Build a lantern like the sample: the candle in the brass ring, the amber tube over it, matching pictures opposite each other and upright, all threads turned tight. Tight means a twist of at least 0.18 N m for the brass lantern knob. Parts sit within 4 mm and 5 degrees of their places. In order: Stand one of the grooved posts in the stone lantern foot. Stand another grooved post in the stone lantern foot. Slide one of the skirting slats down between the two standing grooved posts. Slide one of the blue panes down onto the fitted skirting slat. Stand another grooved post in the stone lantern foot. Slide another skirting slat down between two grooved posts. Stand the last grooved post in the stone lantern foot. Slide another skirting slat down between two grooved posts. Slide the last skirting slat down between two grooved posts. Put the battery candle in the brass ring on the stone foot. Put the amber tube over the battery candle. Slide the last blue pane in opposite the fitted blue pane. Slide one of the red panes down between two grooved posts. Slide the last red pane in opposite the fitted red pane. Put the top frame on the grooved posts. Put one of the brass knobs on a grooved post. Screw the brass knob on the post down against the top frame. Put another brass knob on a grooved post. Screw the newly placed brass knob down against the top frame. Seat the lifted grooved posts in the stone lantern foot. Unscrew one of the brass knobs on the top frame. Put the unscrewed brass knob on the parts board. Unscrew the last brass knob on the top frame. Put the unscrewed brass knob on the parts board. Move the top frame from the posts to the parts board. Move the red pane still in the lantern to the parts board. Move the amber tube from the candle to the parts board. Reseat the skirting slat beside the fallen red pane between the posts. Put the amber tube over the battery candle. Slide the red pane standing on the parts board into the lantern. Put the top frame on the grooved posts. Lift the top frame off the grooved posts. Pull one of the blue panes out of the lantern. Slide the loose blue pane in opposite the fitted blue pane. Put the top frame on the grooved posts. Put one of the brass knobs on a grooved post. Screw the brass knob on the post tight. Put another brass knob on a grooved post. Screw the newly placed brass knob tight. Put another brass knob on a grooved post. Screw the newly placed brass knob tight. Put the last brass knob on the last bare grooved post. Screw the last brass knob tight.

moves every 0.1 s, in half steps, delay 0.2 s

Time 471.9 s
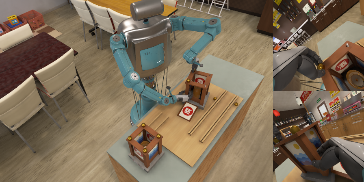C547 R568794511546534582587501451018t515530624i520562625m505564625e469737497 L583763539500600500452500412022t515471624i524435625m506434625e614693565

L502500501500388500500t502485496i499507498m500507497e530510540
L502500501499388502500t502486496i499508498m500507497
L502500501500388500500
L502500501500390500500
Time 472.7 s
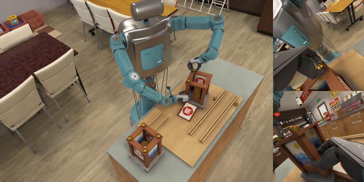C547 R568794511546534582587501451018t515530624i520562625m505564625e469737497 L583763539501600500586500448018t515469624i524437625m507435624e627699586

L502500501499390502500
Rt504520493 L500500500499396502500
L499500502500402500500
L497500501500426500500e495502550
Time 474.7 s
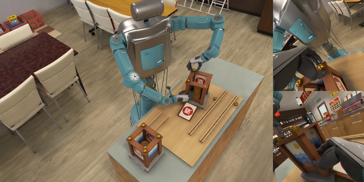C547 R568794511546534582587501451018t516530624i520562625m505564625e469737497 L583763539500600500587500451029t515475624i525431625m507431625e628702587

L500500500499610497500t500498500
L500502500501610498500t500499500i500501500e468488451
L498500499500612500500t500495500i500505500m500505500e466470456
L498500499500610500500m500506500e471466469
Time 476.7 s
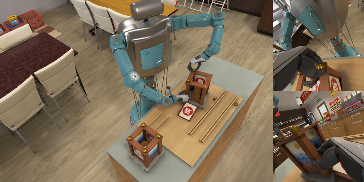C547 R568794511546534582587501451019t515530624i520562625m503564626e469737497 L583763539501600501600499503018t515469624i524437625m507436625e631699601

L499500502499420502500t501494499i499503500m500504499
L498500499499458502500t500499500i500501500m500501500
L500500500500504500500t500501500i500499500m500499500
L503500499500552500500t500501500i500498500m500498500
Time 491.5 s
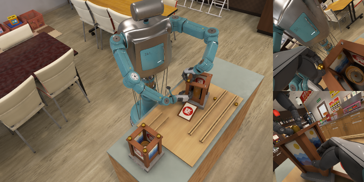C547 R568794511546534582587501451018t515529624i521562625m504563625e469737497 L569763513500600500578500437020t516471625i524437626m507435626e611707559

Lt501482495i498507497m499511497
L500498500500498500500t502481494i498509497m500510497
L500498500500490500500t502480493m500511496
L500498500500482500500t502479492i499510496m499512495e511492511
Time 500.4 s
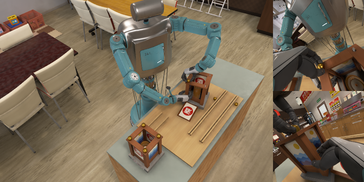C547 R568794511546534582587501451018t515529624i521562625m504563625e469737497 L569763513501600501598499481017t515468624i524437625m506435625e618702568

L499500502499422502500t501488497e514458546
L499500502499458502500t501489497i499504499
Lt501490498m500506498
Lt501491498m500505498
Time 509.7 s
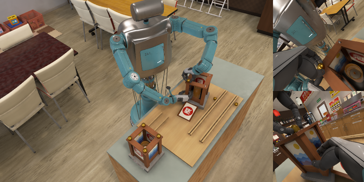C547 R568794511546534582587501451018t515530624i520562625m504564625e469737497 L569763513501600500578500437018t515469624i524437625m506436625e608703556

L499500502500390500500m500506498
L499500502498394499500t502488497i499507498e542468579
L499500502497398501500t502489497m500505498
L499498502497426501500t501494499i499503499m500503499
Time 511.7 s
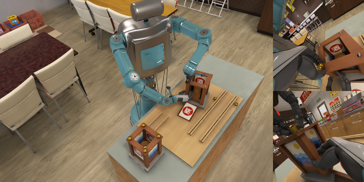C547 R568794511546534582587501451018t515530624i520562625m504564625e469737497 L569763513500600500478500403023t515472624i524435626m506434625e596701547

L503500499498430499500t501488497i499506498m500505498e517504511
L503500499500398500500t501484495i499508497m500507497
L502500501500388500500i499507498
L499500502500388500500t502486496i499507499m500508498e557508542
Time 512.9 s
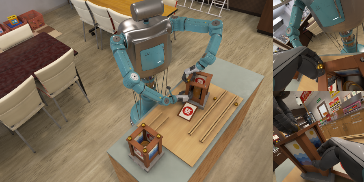C547 R568794511546534582587501451018t515530624i520562625m504564625e469737497 L569763513501600501600499508017t515469624i524438625m506436625e620701572

L499500502498452499500
L500500500500484500500t501492498i500503499
Lm500504498
Lt501493498
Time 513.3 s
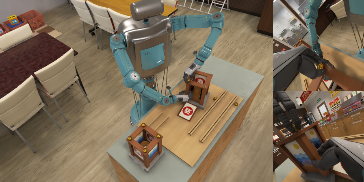C547 R568794511546534582587501451018t515530624i520562625m504564625e469737497 L569763513500600500584500554018t515469624i523438625m506436625e625694583

Lt501492498i499503499
hold
L500500500500502500500t500497499i500501499m500502499
L500500500500506500500t500501500i501500500m500500501
L500500500501536498500i500499500m500499500
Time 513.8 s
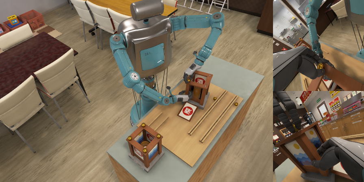C547 R568794511546534582587501451018t515530624i520562625m504564625e469737497 L569763513500600500584500555018t515469624i524437625m507435624e625694583

L500500500501578498500t500502500i500498500m500498500
L499500497500604500500t500502500i500498500m500497500
L499500497499612502500t500504500i500497500m500496500
L498500499500612500500t500505500i499495500
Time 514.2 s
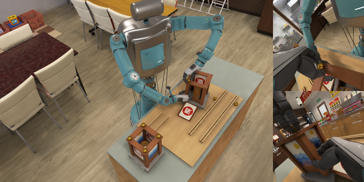C547 R568794511546534582587501451018t515530624i520562625m504564625e469737497 L569763513501600501596499529022t516471624i524435625m507434625e624698578

L498500499500612500500m500498500e436510417
L498500499500612500500e430496421
L500500500501612498500t500499500i500501500m500500501e428488431
L500500500499612497500t500496500i500501500m500501500
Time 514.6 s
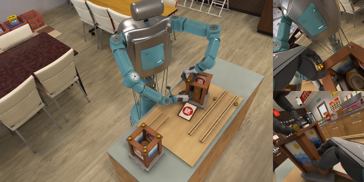C547 R568794511546534582587501451018t515530624i520562625m504564625e469737497 L569763513500600500587500450031t516476624i524430625m507430625e613704562

L500500500499612497500t499500500i500499500m499500500e440488455
L500502500499612497500t499496500i500504500m500505500
L501500498499610497500t500496500e462484476
Rt503520494i500487496m500492498 L500500500499578497500t500496500m500505500
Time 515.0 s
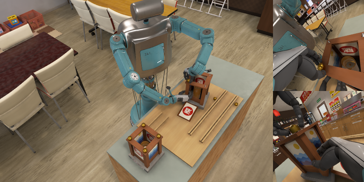C547 R568794511546534582587501451018t515530624i520562625m504564625e469737497 L568763513499600500523500403029t516474624i524430625m507431625e599703549

L499498502499530497500t500501500i500499500m500501500
L502500501500470500500t500495499i500502500m500503499
L503500499500422500500t501489497i499505499m500505498e519508512
L503500499500396500500t501484496i499508498m499507497
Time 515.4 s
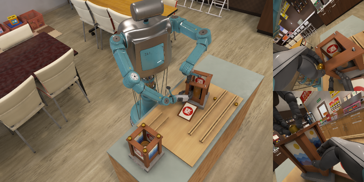C547 R568794511546534582587501451019t515530624i521562625m504564626e469737497 L568763513500600500469500405022t515472624i524434625m506435625e594700546

L502500501500388500500t502486496m499508497e546506531
L499500502500388500500t502486496i499506499m499510497
L500500500500388500500
L502500501499388502500t501486496e572502569
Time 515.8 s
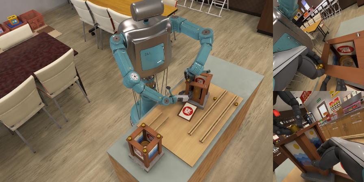C547 R568794511546534582587501451019t515530624i521562625m504564626e469737497 L569763513500600500535500406018t515469624i523437625m506435625e601702551

L502500501499390502500t501487496m500508497
L501500503500390500500t500488496i500504498m500507497e564488583
L501500503500388500500t500490498i500503499m500506498
L501500503500392500500t500491498e544472580
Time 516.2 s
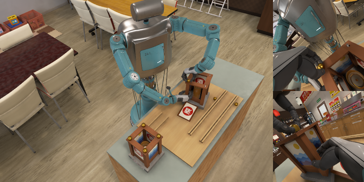C547 R568794511546534582587501451018t515530624i521562625m504564626e469737497 L569763513500600500592500462018t515469624i523437625m506436625e615703564

L499500502498400499500
L499500502498422499500t500495498i500502499m500504498e515462544
L497500501499462502500t500499500i500501500m500501500
L500500500499512502500t500501500i500499500m500499500
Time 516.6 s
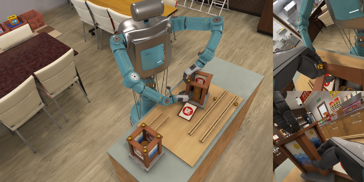C547 R568794511546534582587501451018t515530624i521562625m504564626e469737497 L569763513501600501592499538018t515469624i524437625m506436626e624697580

L503502499500564500500t500501500i500498500m500498500
L501502498501598498500t500502500i500497500m500498500
L499500497500610500500t500502500i500497500m500497500
L498500499500612500500t500505500i500495500m500495500
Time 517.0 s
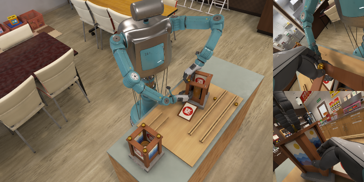C547 R568794511546534582587501451018t515530624i521562625m504564626e469737497 L569763513501600500594499535022t515471624i524435625m506434626e624698580

L498500499500612500500e437512413
L498500499500612500500
L498500499501612498500t500502500e428490427
L500500500501612498500t500498500m500501499
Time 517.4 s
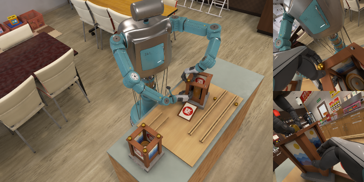C547 R568794511546534582587501451018t515530624i521562625m504564626e469737497 L569763513500600500590500456030t515475624i524430625m506430626e614704563

L500498500499612497500t501493499i500502500m500504499e436484449
L498500499499612497500t500495500i500503500m500505500e443478460
L498500499499612497500t500496500i500504500e453466473
L500500500501590498500i500504500m500504500
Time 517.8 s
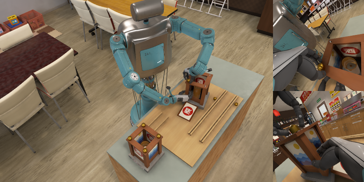C547 R568794511546534582587501451018t515530624i521562625m504564626e469737497 L569763513499600500529500404030t515474624i524430625m506430625e600703550

L502498501501546498500t500498500i500504500m500503500
L502500501498490499500t500499500i499500500m500501500
L500500500498434499500t500493498i499501499m500503498e514504508
L501500498500400500500t501488497i499504499m500505498
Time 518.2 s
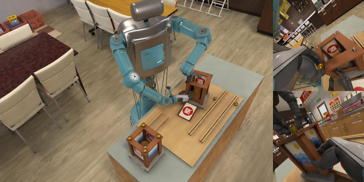C547 R568794511546534582587501451018t515530624i521562625m504564626e469737497 L568763513500600500469500405022t515471624i524434625m506435625e594698546

L503500499500390500500t502486496i499506499m500506498e544508530
L502500501499388502500t503487496i499507498m500506498
L501500503499388502500t503486496i499508498m500507498
L501500503500388500500i499509498
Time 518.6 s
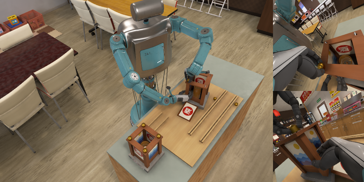C547 R568794511546534582587501451018t516530624i521562625m504564626e469737497 L569763512501600500529500404018t514468624i523434625m506436624e599700550

L502500501500388500500i499508498e570496575
L502500501499388502500
L501500503499388502500e559480585
L500500504499390502500t503488497i499506499m499504499
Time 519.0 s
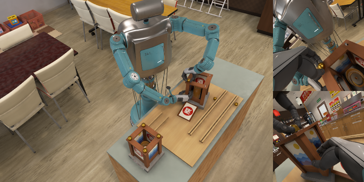C547 R568794511546534582587501451019t515530624i521562625m504564626e469737497 L569763513501600500590499456017t514468624i523435625m507437624e613701562

L499500502499396502500t503489497
L497500501499410502500t503490498i499505499e519460555
L497500501499446502500t503492498i500504499m500503499
Lt502494498i500503499m500502499
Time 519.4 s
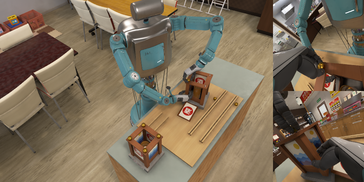C547 R568794511546534582587501451018t515530624i521562625m504564626e469737498 L569763513501600501594499533017t515468624i523435625m506437625e623696579

Lt502496499i500502499m501500500
Lt502498499i500501499m500499500
Lt501499500
L500500500500502500500t500499500i500501500m500501500
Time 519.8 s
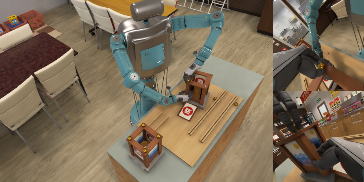C547 R568794511546534582587501451019t515529624i521562625m504563626e469737497 L569763513500600500584500555018t515469624i524435625m506437625e624692582

L500500500500514500500t499500500i500500501m500501500
L500500500501554498500t500501500i500499501m500499500
L500502500501592498500t500502500i500498500m500498500
L501502498500608500500t500502500i500498500m500497500
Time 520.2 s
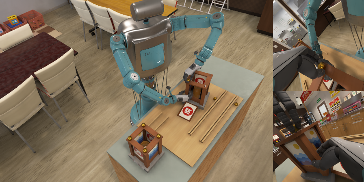C547 R568794511546534582587501451018t515529624i521562625m504563626e469737497 L569763513500600500588500547020t515470624i524434626m506437625e624693582

L499500497499610502500t500506500i500495500m500494500
L498500499500612500500i500497500m500494500e442518417
L498500499500612500500m500496500
L498500499501612498500e428494427
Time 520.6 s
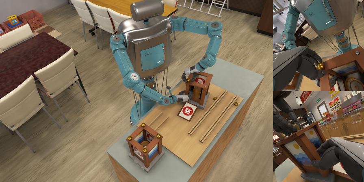C547 R568794511546534582587501451018t515529624i521562625m504563626e469737497 L569763513500600500596500471028t515474624i524430626m506432625e618702569

L500500500499612497500t500499500i500502500m500502500
L500498500499612497500e434484448
L500500500499612497500t500496500i500504500m500503500
L501500498499612497500t500495500i500506500m500505500e455484472
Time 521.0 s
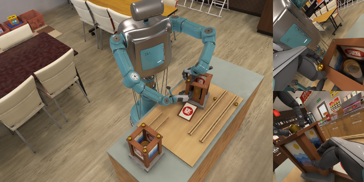C547 R568794511546534582587501451018t515529624i521562625m504563626e469737497 L568763513499600500544500410031t515476624i524430626m506430625e604703553

L500500500499600497500
L502500501501558498500t500499500i499502500m501500500
L502500501500508500500t501495499i499503499m500501499
L503500499500450500500t501490497i499506498m500504498e510504506
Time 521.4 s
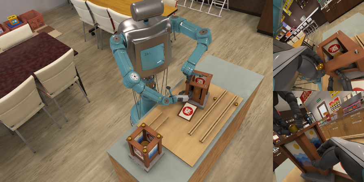C547 R568794511546534582587501451018t515529624i521562625m504563626e469737497 L568763513500600500471500404022t515472624i524435626m506435625e595700547

L500500500498408499500t501489497
Rt504520493m501492496 L500500500500392500500t501492498e539510526
L502500501500388500500t502492498i499506498
L502500501500388500500e561504548
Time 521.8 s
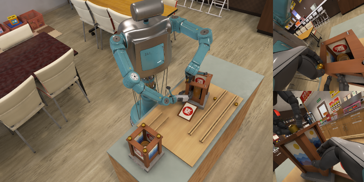C547 R568794511546534582587501451018t515529624i521562625m504563626e469737497 L569763513500600499513499401019t514469624i524436625m506436624e597701548

L502500501500388500500t502490497i499506498m500504499
L502498501499390502500t502489497i499507498m500505499e569496570
L501500503499390502500t503487496i498508498m500506498
L501500503500388500500t503486496i498509498m500507498e560480584
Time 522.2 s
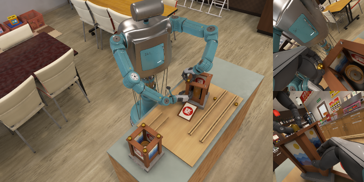C547 R568794511546534582587501451018t516530624i521562625m505564625e469737497 L569763513501600500582499442018t514469624i524437625m506436624e609702557

L499500502500390500500
L499500502500396500500e538468573
L499500502498404499500t502488497i499507498m500505499
L500500500497436501500t501495499i500503499m500502499
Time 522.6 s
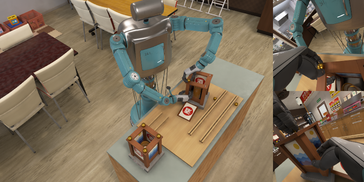C547 R568794511546534582587501451018t516530624i521562625m505564625e469737497 L569763513501600501598499519018t515469624i524437626m506437624e621699574

L499500502499480502500t499500500i500499500m500499500
L500500500500534500500t500501500
L501500498500582500500t500502500i499498500m500498500
L499502497500606500500t500502500i500498500m500497500
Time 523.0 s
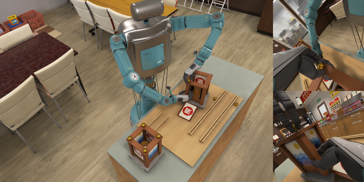C547 R568794511546534582587501451018t516530624i521562625m505564625e469737497 L569763513500600500587499550020t515471624i524436626m507436625e625693582

L498502499500612500500t500504500i500495500m500495500
L498500499500612500500t500505500i500495500e443516415
L498498499500612500500m500497500
L498500499501612498500e428500420
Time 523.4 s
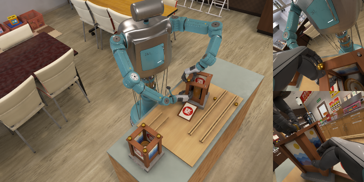C547 R568794511546534582587501451018t516530624i521562625m505564625e469737497 L569763513500600500597500477027t515474624i524432626m507432625e619702570

L498502499501612498500t500499501i500502500m500501501e426488430
L499500497499612497500t501496500i500503499m500501500
L500498500499612497500t500499500
L500500500499612497500t500495500i500506500m500505500e452486468
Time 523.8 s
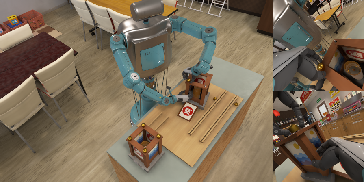C547 R568794511546534582587501451018t516530624i521562625m505564625e469737497 L569763513499600500549500413031t515476624i524430626m507430625e605703554

L500500500499608497500t500496500i500504500
L498500499499572497500i500504500
L498498499501524498500t500496499m500502499
L502500501500466500500t501490497i499504499m500504498
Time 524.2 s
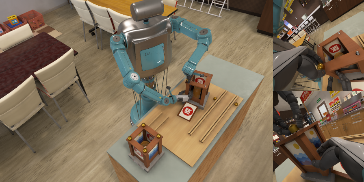C547 R568794511546534582587501451018t516530624i521562625m505564625e469737497 L568763513500600500474500403022t515472624i524435625m507435625e595700547

L502502501500418500500t501485495i499508498m499506497e521508512
L503500499500394500500t502485496m499506498
L503498499500388500500i499509498m499507498e549508534
L502500501500388500500t503486496i498509497
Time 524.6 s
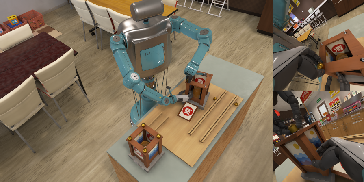C547 R568794511546534582587501451018t516530624i521562625m505564625e469737497 L569763513500600500507500400018t514468623i524436625m506436624e596701548

L501500503500390500500t503487496m500506498e565496558
L499500502500390500500t503489497i498507498m500505499
L500498500499388502500t503490497m500504499
L501500503499388502500e565486586
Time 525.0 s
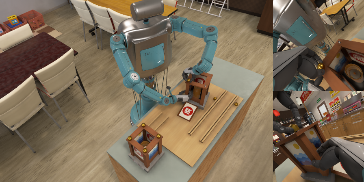C547 R568794511546534582587501451018t516530624i521562625m505564625e469737497 L569763513501600500577499437017t514469624i524436625m506437624e608702556

L501500503498388499500t502491498m500503499
L499498502498394499500t502492498i499506498
Re501500498 L499500502497400501500e528462565
L499500502499424502500t502492498m501502499
